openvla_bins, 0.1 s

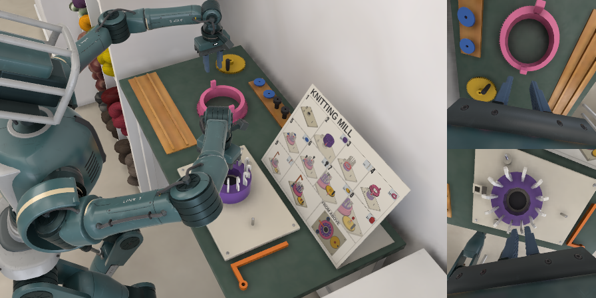R -12 65 1300, 0 66 75, 82 43 -38, 14. L -35 -284 1611, 1 67 75, -90 33 -28, 36. Base. Camera 1143, 0 -67 -74

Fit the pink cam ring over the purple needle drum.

128 125 125 128 128 128 33 128 128 128 128 128 128 83 128 128 128
